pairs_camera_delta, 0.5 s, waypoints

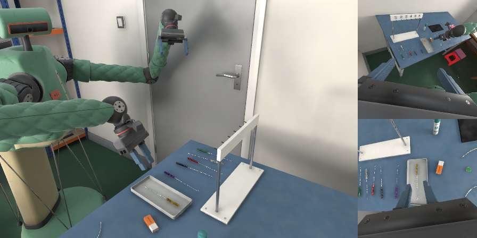R -108 148 820, 49 85 19, -48 44 -76, 31. L -21 -316 1148, 13 92 -38, -97 3 -25, 110. Camera 636, -2 -90 -43

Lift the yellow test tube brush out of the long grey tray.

R: position x=+40 y=+82 z=+46 rotation rx=+0.5 ry=+6.3 rz=+10.0 | L: position x=+1 y=+1 z=+0 rotation rx=-0.1 ry=+0.0 rz=+0.0
